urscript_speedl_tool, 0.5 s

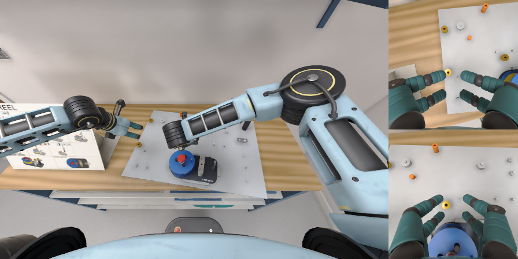R -37 482 335, 6 84 54, 99 0 -11, 34, tips 19 -25 131, 19 25 131, -19 25 131, -19 -25 131. L -263 438 335, 11 90 41, 97 0 -26, 21, tips 19 18 109, 19 -18 109, -19 -19 109, -19 19 109. Base. Head 0 52. Camera 583, 0 78 62, 100 0 0

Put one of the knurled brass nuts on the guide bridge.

speedl(in_tool([0.005, -0.031, 0.048, 0.02, 0.03, -0.01]), a=5) # right
rq_move(175) # right
set_thumb([0.000, 0.000, 0.000]) # right
set_index([0.000, 0.000, 0.000]) # right
set_middle([0.000, 0.000, 0.000]) # right
set_ring([0.000, 0.000, 0.000]) # right
speedl(in_tool([0.000, 0.000, 0.000, 0.00, 0.00, 0.00]), a=5) # left
rq_move(208) # left
set_thumb([0.000, 0.000, 0.000]) # left
set_index([0.000, 0.000, 0.000]) # left
set_middle([0.000, 0.000, 0.000]) # left
set_ring([0.000, 0.000, 0.000]) # left
set_base([0.000, 0.000, 0.000])
set_head([0.00, 0.00])
